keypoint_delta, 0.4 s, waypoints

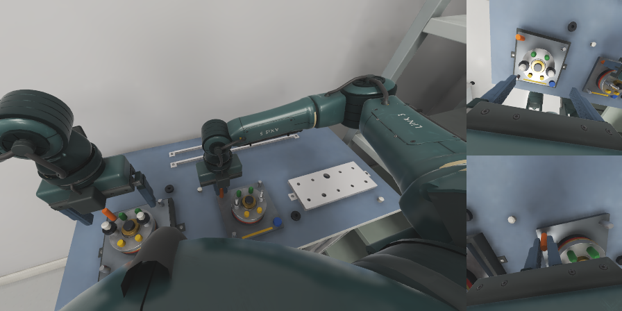R -36 473 291, 0 100 0, 95 0 31, 13. L -222 338 165, 0 100 0, 95 -1 31, 107. Base. Camera 528, 0 74 67, 100 0 0

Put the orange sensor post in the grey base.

R500505500512500503488500495 L500500500 B500500500
